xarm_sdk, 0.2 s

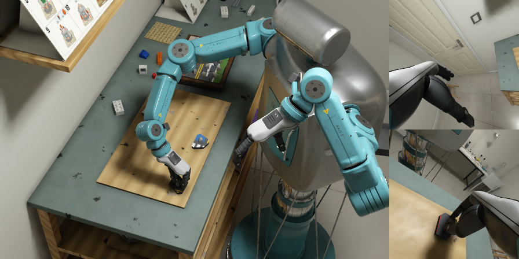R 455 -50 38, 0 0 -100, -55 84 0, 4, tips 15 32 124, 16 59 126, 6 43 74. L 387 310 532, 0 0 -100, -100 0 0, 96, tips 15 12 123, 21 -106 124, 4 -106 125. Base. Camera 865 1055 1509, -27 -64 -72, -93 37 2
right.set_servo_cartesian([454.9, -50.1, 37.9, 179.9, 0.0, -146.7])
right.set_gripper_position(37)
right.move_thumb(15.3, 32.2, 124.2)
right.move_index(15.6, 59.4, 125.8)
right.move_middle(6.5, 43.4, 74.5)
left.set_servo_cartesian([387.5, 310.4, 532.5, 179.8, 0.0, -90.1])
left.set_gripper_position(850)
left.move_thumb(15.2, 12.0, 123.1)
left.move_index(21.2, -105.7, 124.2)
left.move_middle(4.1, -106.2, 125.3)
base.move(0.0, 0.0, 0.0)

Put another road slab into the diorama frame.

right.set_servo_cartesian([454.9, -50.1, 40.0, 179.9, 0.0, -146.7])
right.set_gripper_position(30)
right.move_thumb(15.3, 32.2, 123.2)
right.move_index(15.5, 57.8, 124.6)
right.move_middle(6.5, 43.4, 73.5)
